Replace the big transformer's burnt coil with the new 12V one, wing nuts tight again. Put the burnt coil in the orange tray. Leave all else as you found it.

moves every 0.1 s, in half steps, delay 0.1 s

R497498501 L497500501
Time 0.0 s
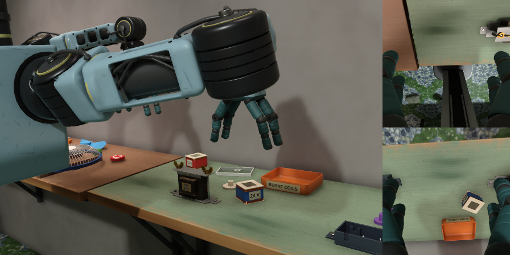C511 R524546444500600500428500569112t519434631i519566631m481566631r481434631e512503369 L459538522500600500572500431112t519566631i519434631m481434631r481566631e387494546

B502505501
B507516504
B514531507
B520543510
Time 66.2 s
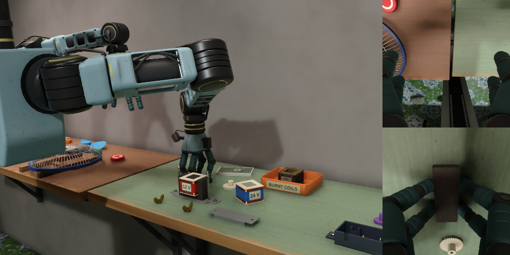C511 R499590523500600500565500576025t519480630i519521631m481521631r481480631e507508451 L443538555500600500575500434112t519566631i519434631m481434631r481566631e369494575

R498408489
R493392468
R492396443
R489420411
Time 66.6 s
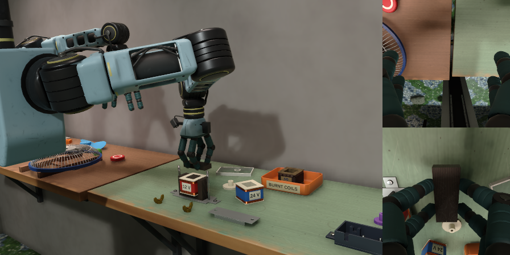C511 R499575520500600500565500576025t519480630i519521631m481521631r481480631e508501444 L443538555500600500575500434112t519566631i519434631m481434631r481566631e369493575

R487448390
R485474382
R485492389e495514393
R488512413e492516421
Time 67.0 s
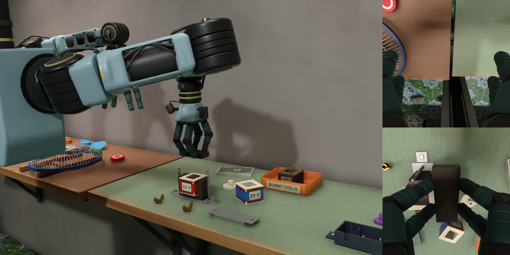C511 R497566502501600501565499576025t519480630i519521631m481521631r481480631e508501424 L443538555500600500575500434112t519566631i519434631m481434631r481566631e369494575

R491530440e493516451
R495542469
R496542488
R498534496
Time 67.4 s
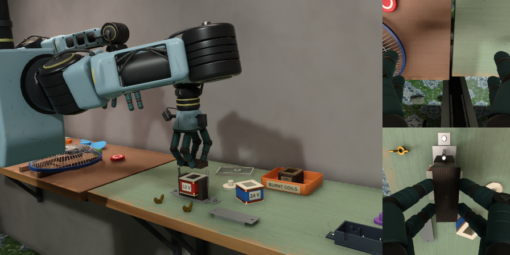C511 R496572492500600500565500576025t519480630i519521631m481521631r481480631e508504418 L443538555500600500575500434112t519566631i519434631m481434631r481566631e370494575

R497522498
R497510498
hold
hold
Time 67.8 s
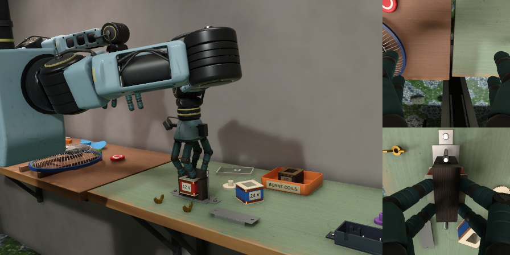C511 R496576492500600500565500576025t519480630i519521631m481521631r481480631e508505418 L443538555500600500575500434112t519566631i519434631m481434631r481566631e370494575

hold
R497498500
hold
R496498502
R497500500
R497502500
hold
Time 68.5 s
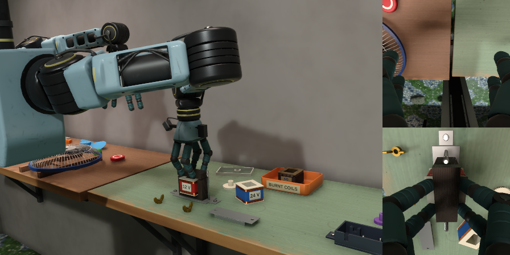C511 R496576493500600500565500576025t519480630i519521631m481521631r481480631e508505419 L443538555500600500575500434112t519566631i519434631m481434631r481566631e370494575

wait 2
R498500499t500512496i500481493m500481493r500518493
R498502499t500504499i500494498m500493498r500506498
Rt500499500i500501500m500501500r500499500
R498498499t500497500i500503500m500503500r500497500
R498484499t500495500i500505500m500505500r500495500
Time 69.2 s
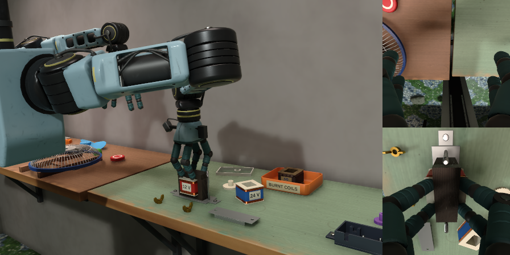C511 R496577493500600500565500576028t519479630i519523631m481522631r481478631e508505419 L443538555500600500575500434112t519566631i519434631m481434631r481566631e370494575

R500468497t500482500i500517500m500518500r500482500
R506450485t500481501i500518500m500519500r500481500
R515444464t500486501m500515500r500485500
R533456435t500494500i500507500m500507500
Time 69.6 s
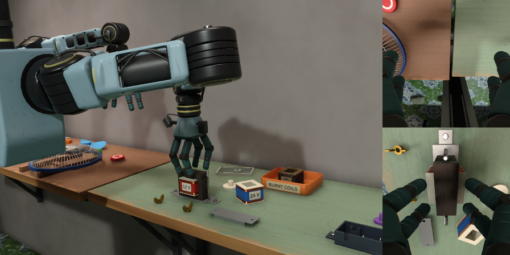C511 R496571491500600500565500576059t519462631i519537631m481537632r481463631e507504415 L443538555500600500575500434112t519566631i519434631m481434631r481566631e370494575

R548482411
R558512397
R562538392
R561558393
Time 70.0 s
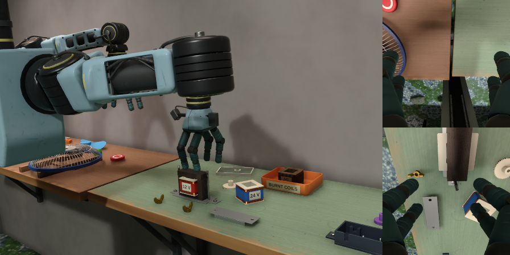C511 R505569477500600501565499576066t519459631i519541631m481541631r481459631e500511398 L443538555500600500575500434112t519566631i519434631m481434631r481566631e370494575

R557566398
R550566408
R540558423498500499500e458528456
R527542448
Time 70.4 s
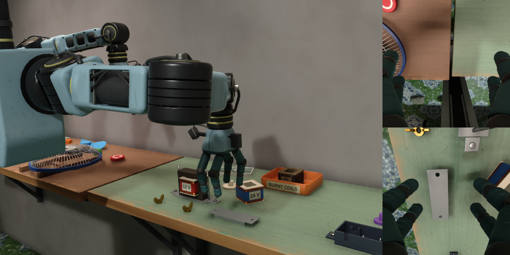C511 R515580460500600501565500576066t519459631i519541631m481541632r481459631e491517386 L443538555500600500575500434112t519566631i519434631m481434631r481566631e370494575

R512528472
R504514488
hold
R498500499500500500500
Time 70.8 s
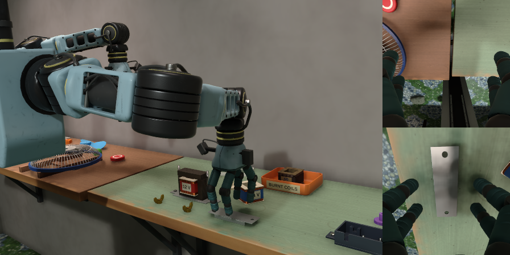C511 R518585455500600500565500576066t519459631i519541631m481541632r481459631e489519384 L443538555500600500575500434112t519566631i519434631m481434631r481566631e370494575

hold
hold
R497512500t500505500i500495500m500496500r500505500
R496526502500498500500
R497534500t500505500r500505500
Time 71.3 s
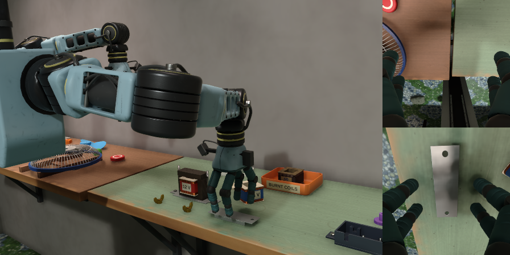C511 R518586455500600500565500576062t519461631i519539631m481540632r481460631e489518385 L443538555500600500575500434112t519566631i519434631m481434631r481566631e370494575

R497534500t500505500i500495500m500495500r500505500
R496522499500498500500t500505500i500495500r500505500
R496510499t500505500i500495500m500495500r500505500
Rt500505500i500495500m500495500r500505500
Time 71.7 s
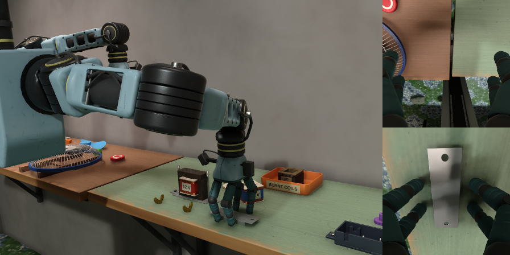C511 R518591455500600500564500577051t519467631i519534631m481536631r481466631e490518385 L443538555500600500575500434112t519566631i519434631m481434631r481566631e370494575

R496502499500500500500t500505500i500495500r500505500
Rt500505500i500495500r500505500
Rt500505500i500495500m500495500r500505500
R498502499t500505500i500495500m500495500r500505500
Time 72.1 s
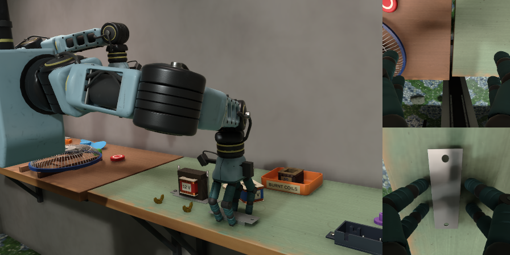C511 R518591455500600500564500577041t519472631i519529631m481534631r481469631e490518385 L443538555500600500575500434112t519566631i519434631m481434631r481566631e370494575

Rt500505500i500495500m500495500r500505500
Rt500505500i500494500m500495500r500505500
Rt500500499i500499500m500494500r500505500
Rt500499500r500506500
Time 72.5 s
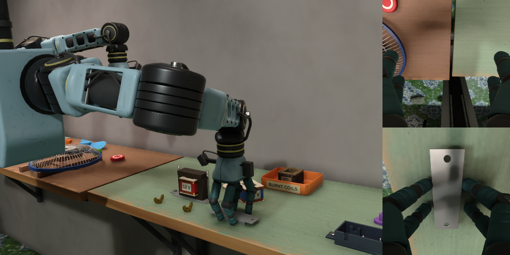C511 R518591455500600500564500577033t519477631i519526632m481531632r481472631e490518385 L443538555500600500575500434112t519566631i519434631m481434631r481566631e370494575

Rm500494500r500506500
Rm500494499
Rm500494500r500506500
Rm500494500r500506500
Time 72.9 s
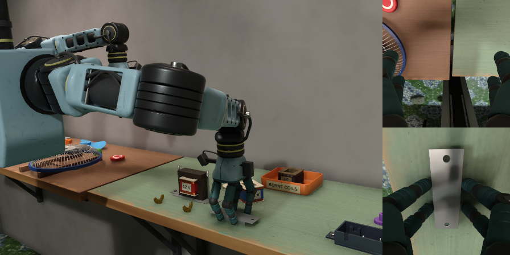C511 R518591455500600500564500577035t519475631i519526632m481527631r481475632e490518385 L443538555500600500575500434112t519566631i519434631m481434631r481566631e370494575

R497500500t500501499i500497499m500498499r500503499
R497486500t500506498i500490497m500491497r500510497
R497468500t500511497i500482495m500483495r500517494
R497432500t500514496i500479493m500479493r500521492
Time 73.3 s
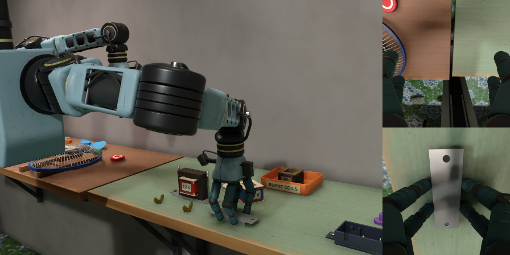C511 R518590455500600500564500577032t519476630i519525631m481525631r481477631e490518385 L443538555499600500575500434112t519566631i519434631m481434631r481566631e370494575

R495404504
R486390520
R474396540t500503499i500493497r500520493
R458424570i500499500
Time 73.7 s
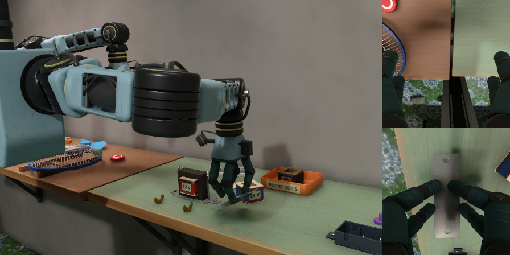C511 R517574457500600501564500577001t519489627i519506625m481524631r481477631e490517385 L443538555500600500575500434112t519566631i519434631m481434631r481566631e370494575

R442456596
R433480612500502500500
R430492617e563450605
R430498612e555448610
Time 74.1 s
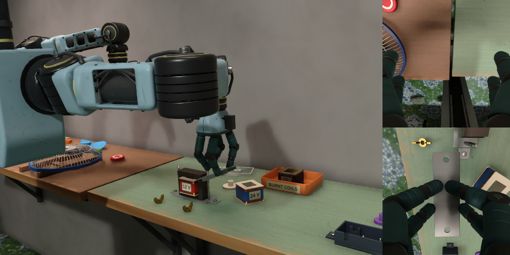C511 R507567473500600500565500576002t519489627i519507625m481524631r481477631e501510399 L443538555499600500575500434112t519566631i519434631m481434631r481566631e370494575

R436504604
R449518582502502501500t500505500i500495499m500487496r500514496
R462530557t500506499i500494498
R478532531t500497504i500506506m500506506r500494506
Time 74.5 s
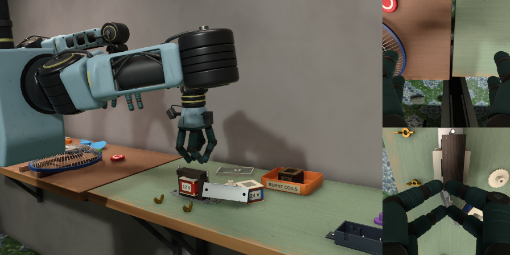C511 R497568490500600499565500576000t519491627i519505625m481507626r481495626e507504416 L443538555500600500575500434112t519566631i519434631m481434631r481566631e370494575

R489526512t500497504i500506506m500504505r500496505
R496514502t500498503i500505505m500503504r500497504
R498506499t500502501i500500502m500498501r500502501
Rt500505500i500496500m500496500r500504500
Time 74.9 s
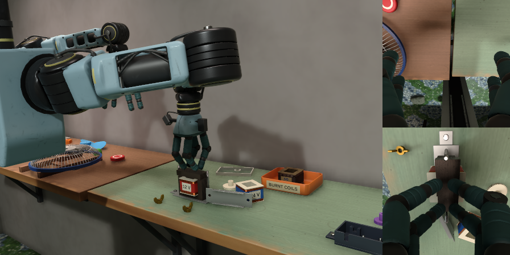C511 R496573492500600500566500575006t519489631i519510631m481511631r481491631e508505418 L443538555500600500575500434112t519566631i519434631m481434631r481566631e370494575

Rm500495500r500504500
Rt500505500i500495500m500495500
Rt500502499i500498499m500497499r500503499
Rt500503498i500495498m500495497r500505497
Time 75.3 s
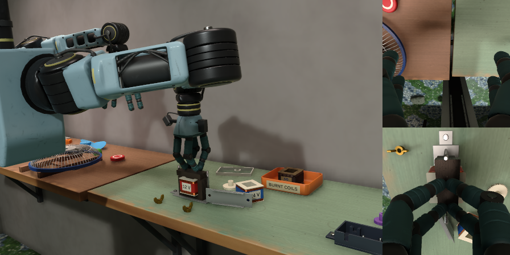C511 R496573492500600500566500576000t519493631i519507631m481507631r481494631e508505417 L443538555500600500575500434112t519566631i519434631m481434631r481566631e370494575

R497494500t500496500i500503499m500503499r500498499
R499492502t500484500i500515500m500514500r500485500
R499492502498500499500t500478501i500523501m500521501r500477501
R499494502t500481500m500520500r500479500
Ri500513500m500513500r500486500
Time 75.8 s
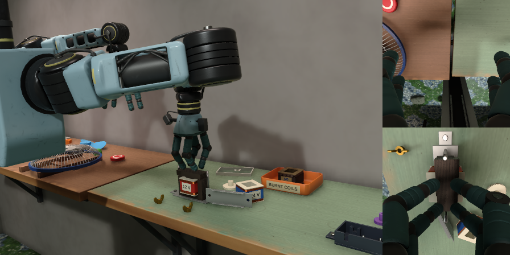C511 R496572493500600500566500575028t519477631i519521631m481521632r481480632e508504418 L443538555500600500575500434112t519566631i519434631m481434631r481566631e370494575

hold
R499498502
hold
hold
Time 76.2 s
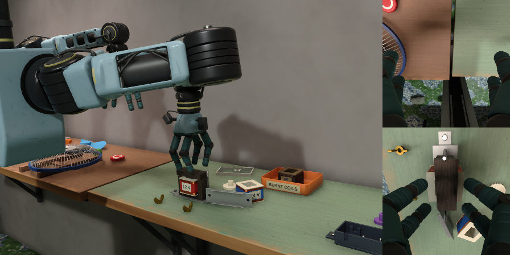C511 R496572493500600500566500576043t519470631i519529631m481529631r481471631e508504418 L443538555500600500575500434112t519566631i519434631m481434631r481566631e370494575

R497500500
R497502500
R498506499
R498510499
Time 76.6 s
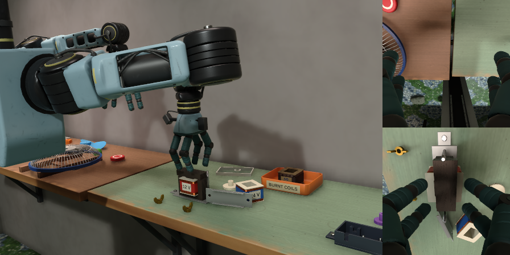C511 R496572493500600500566500576043t519470631i519530631m481530631r481471631e508504419 L443538555500600500575500434112t519566631i519434631m481434631r481566631e370494575

R498514499
R498516499
R497516498
R497514498
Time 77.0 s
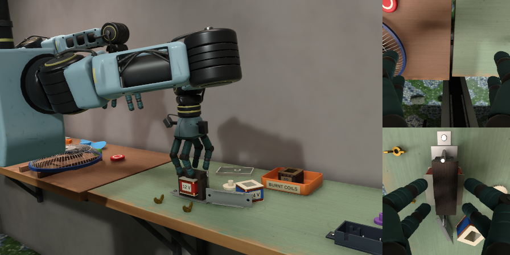C511 R496575493500600499566500575043t519470631i519530631m481530631r481471631e508505419 L443538555500600500575500434112t519566631i519434631m481434631r481566631e370494575

R497512500
hold
hold
R498500499
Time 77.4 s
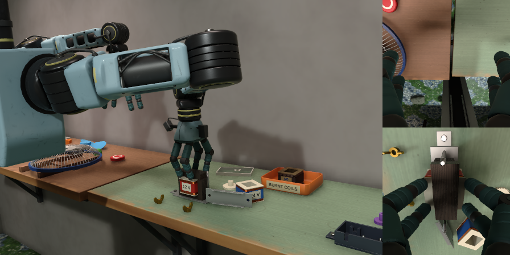C511 R496577493500600500566500575043t519470631i519530631m481530631r481471631e508506419 L443538555500600500575500434112t519566631i519434631m481434631r481566631e370494575

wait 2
R494498501t500505500i500495500m500495500r500505500
R492498501501498498500
Rt500505500i500495500m500495500r500505500
Rt500505500i500495500m500495500r500505500
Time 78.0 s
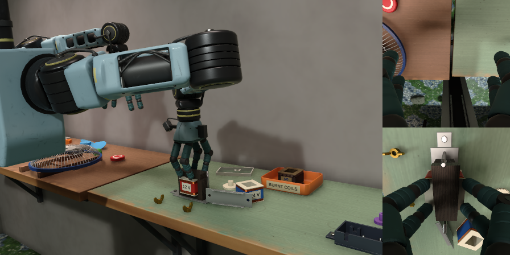C511 R495577493501600500565500576035t519474631i519526631m481526631r481475631e508506420 L443538555500600500575500434112t519566631i519434631m481434631r481566631e370494575

Rt500505500i500495500m500495500r500505500
Rt500505500i500495500m500495500r500505500
Rt500505500i500495500m500498500r500505500
Rt500503499i500495498m500494498r500506498
Rt500509497i500485495m500484495r500515495
Rt500515494i500476490m500476490r500523490
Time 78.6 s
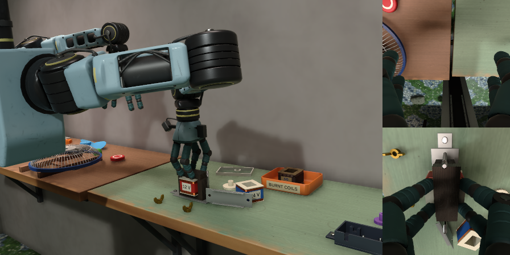C511 R495577493501600500565500576026t519480631i519521631m481521631r481480631e508506419 L443538555500600500575500434112t519566631i519434631m481434631r481566631e370494575

Rt500516494i500475490m500475490r500524490
Rt500515494
Rm500476490
hold
R498498499
R501496496499502502500
R500498493
R501500491
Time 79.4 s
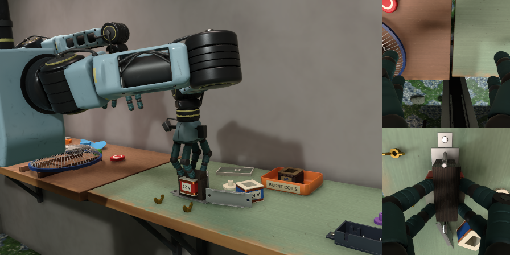C511 R496577493500600500565500576025t519480630i519521631m481521631r481480631e508506419 L443538555500600500575500434112t519566631i519434631m481434631r481566631e370494575

hold
R498502496
R498502499
hold
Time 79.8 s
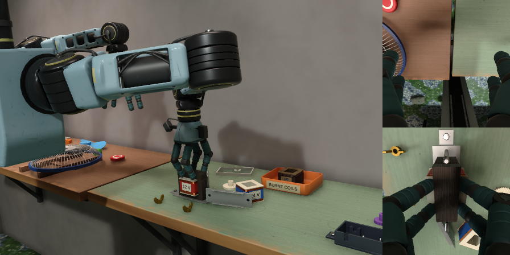C511 R496577492500600500566500575025t519480630i519521631m481521631r481480631e508506418 L443538555500600500575500434112t519566631i519434631m481434631r481566631e370494575

hold
R498502499t500507498i500488496m500487496r500512496
R498504499t500501500i500501500m500501500r500501500
Rt500498500i500502500m500502500r500498500
R498500499t500496500i500504500m500504500r500496500
R498488499i500503500m500503500
R498474499r500497500
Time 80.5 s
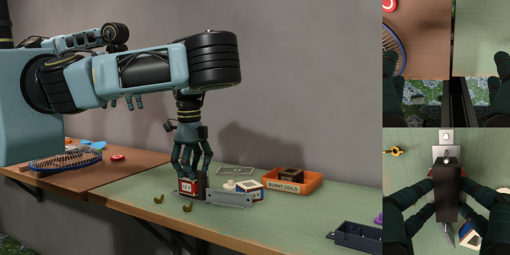C511 R496577492500600500566500575032t519476631i519525631m481524631r481476631e508506418 L443538555500600500575500434112t519566631i519434631m481434631r481566631e370494575

R505456493500496500500m500502500r500497500
R513450485501492498500t500499500i500501500r500498500
R534460465500482500500t500498500
R553478446500474500500
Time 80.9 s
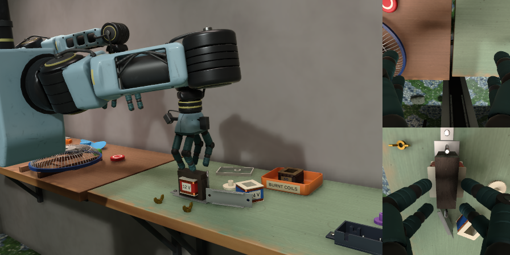C511 R498569490500600500562500578035t519475631i519526631m481526631r481474631e507505414 L443538555500600500575500434112t519566631i519434631m481434631r481566631e370494575

R570492432500468500500
R578498425500464500500
R570504432500468500500
R555512446498474499500
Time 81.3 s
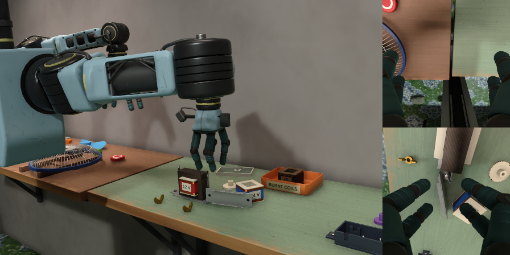C511 R511568478499600501545500589036t519473631i519526631m481526631r481474631e502510402 L443538555500600500575500434112t519566631i519434631m481434631r481566631e370494575

R533530467498484499500
R517544483498490499500
R505550493
R500546497
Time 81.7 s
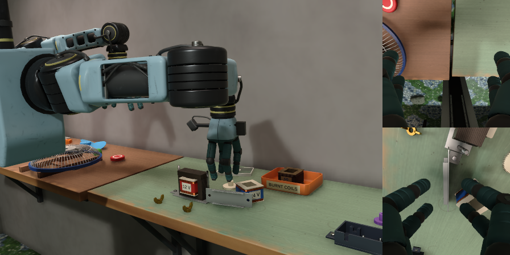C511 R516575474499600500538500592036t519473631i519526631m481526631r481474631e501512399 L443538555500600500575500434112t519566631i519434631m481434631r481566631e370494575

R497534498
R496522499
R497510500
hold
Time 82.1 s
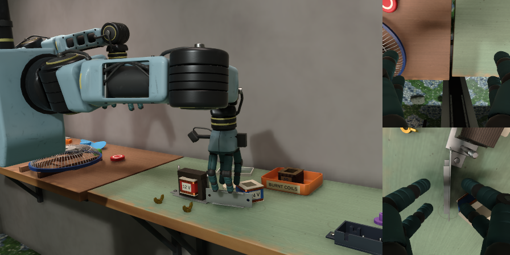C511 R516580474499600500538500592036t519473631i519526631m481526631r481474631e501512399 L443538555500600500575500434112t519566631i519434631m481434631r481566631e370494575

hold
hold
R501502498t500505500i500494500m500494500r500506500
R504506498501500498500t500511500i500489500m500489500r500511500
R504512498t500502501i500498500m500498500r500502500
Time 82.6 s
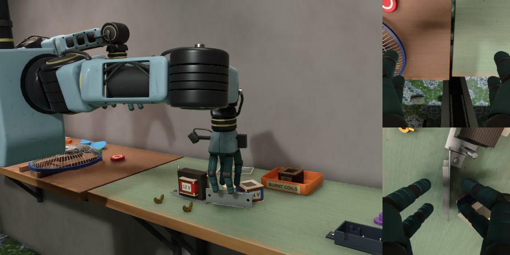C511 R516581474500600500538500592028t519477631i519522631m481522631r481478631e501512400 L443538555500600500575500434112t519566631i519434631m481434631r481566631e370494575

R501516498t500506498i500490497m500490497r500510497
R498520499t500501500i500498500m500498500r500502500
R497520498t500508498i500489497m500489497r500512497
R497516498t500502501i500499501m500499501r500502501
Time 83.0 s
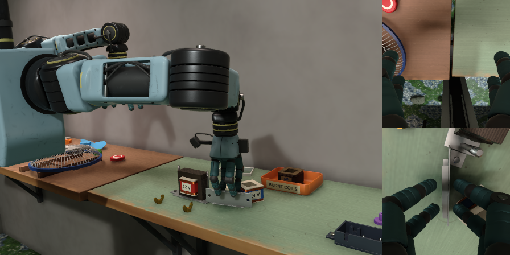C511 R517584473500600500538500592017t519482630i519516630m481516630r481484630e501513400 L443538555500600500575500434112t519566631i519434631m481434631r481566631e370494575

R496510495i500499500m500499500r500501500
R495502494t500506498i500491497m500491497r500509497
R493498490t500502500i500498500m500498500r500502500
R492496487t500507497i500490496m500490496r500511496
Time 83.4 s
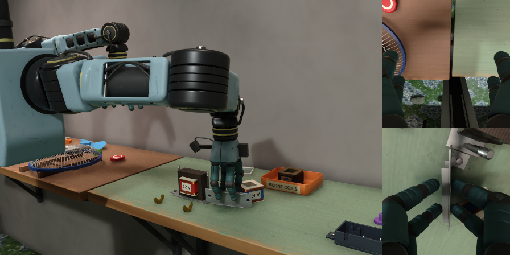C511 R516586472500600500538500592006t519487629i519510629m481511629r481490629e501513399 L443538555500600500575500434112t519566631i519434631m481434631r481566631e370494575

R492496484t500497501i500506502m500505502r500495502
R492498484t500497501i500506502m500506502r500493502
R492502487t500496502i500508503m500508503r500491503
Ri500504502m500504502r500495502
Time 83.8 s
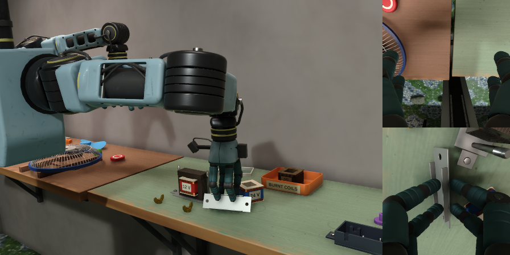C511 R515585470500600501538499592013t519485630i519514630m481515631r481485631e499514396 L443538555500600500575500434112t519566631i519434631m481434631r481566631e370494575

Rt500500501i500501501m500501501r500499501
Rm500499500r500501500
R498498499
hold
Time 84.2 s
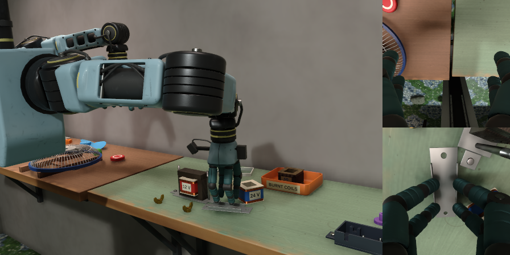C511 R515586470500600500538500592015t519485631i519516631m481516632r481484632e499514396 L443538555500600500575500434112t519566631i519434631m481434631r481566631e370494575

hold
R497500498t500492500i500507500m500507500r500493500
R497502498498498499500t500484500i500515500m500515500r500485500
R497504498
R498506499
